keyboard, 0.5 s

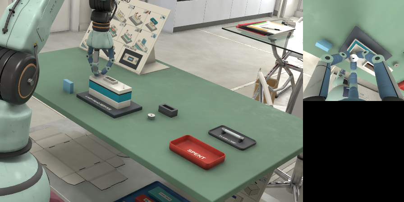R -132 547 1486, 0 100 0, 78 0 -63, 20, tips 0 -19 147, 15 9 147, -16 9 147. Base. Camera 629, 4 40 92, 99 -10 0

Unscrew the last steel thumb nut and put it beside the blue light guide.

> q51 x17 thumb 0 5 -3 index -5 -3 -4 middle 5 -3 -4
